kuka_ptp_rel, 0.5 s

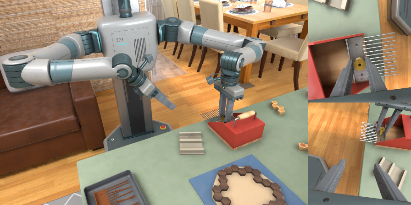R joints 97 32 -93 113 -71 50 -20, 515 56 143, -8 64 -77, 99 12 0, 70. L joints 75 50 -69 109 -96 102 152, 576 294 45, 0 0 -100, -99 -11 0, 29. Torso joints 551. Camera 1260 -182 653, -81 20 -55, 28 96 -7

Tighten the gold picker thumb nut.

R: PTP_REL {A1 0.12, A2 -0.01, A3 0.10, A4 -0.05, A5 0.17, A6 0.12, A7 -0.01}
L: PTP_REL {A1 1.70, A2 0.22, A3 -2.19, A4 -0.01, A5 0.70, A6 -0.97, A7 -59.84}
L: GRIP(23.1)
SET_torso({t1 -1.6})
